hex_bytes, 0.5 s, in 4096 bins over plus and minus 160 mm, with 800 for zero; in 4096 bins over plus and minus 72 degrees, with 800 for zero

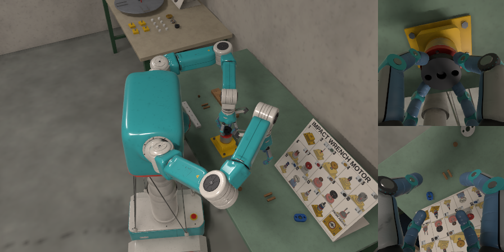R 235 995 775, 0 100 0, 78 0 62, 65, tips 0 -39 123, 39 0 123, 0 39 123, -39 0 123. L 161 1208 1100, 1 100 0, 85 -1 -53, 47, tips 0 30 123, 29 0 123, 0 -30 123, -31 0 123. Base. Camera 1329, -1 73 68, 100 2 0

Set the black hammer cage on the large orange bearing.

8008008008008008007BD8008008008008008008008008008008008007FC7FE85B8008008009A48008B68338EA80084C80071084A718800841800800800
